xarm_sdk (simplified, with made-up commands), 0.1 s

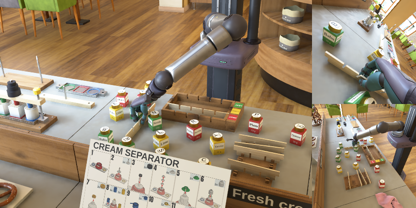R 583 -117 29, 0 0 -100, 12 -99 0, 4, tips 15 37 125, 24 58 125, 6 54 126, -10 40 66, -21 39 60. Base. Camera 1737 701 881, -74 -47 -48, -51 86 -5
arm.set_servo_cartesian([583.4, -116.6, 29.3, 179.9, 0.2, 7.1])
arm.set_gripper_position(38)
arm.move_thumb(15.3, 36.9, 124.8)
arm.move_index(23.7, 58.3, 124.9)
arm.move_middle(6.3, 54.1, 126.0)
arm.move_ring(-9.9, 40.2, 65.8)
arm.move_little(-21.4, 39.1, 59.6)
base.move(0.0, 0.0, 0.0)

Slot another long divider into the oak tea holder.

arm.set_servo_cartesian([584.0, -116.7, 29.7, 179.9, 0.2, 7.1])
arm.set_gripper_position(0)
arm.move_thumb(15.3, 43.9, 121.8)
arm.move_index(22.7, 57.3, 123.9)
arm.move_middle(6.3, 51.1, 123.0)
arm.move_ring(-9.9, 40.2, 63.8)
arm.move_little(-21.4, 39.1, 57.6)
base.move(-0.1, 0.0, 0.0)
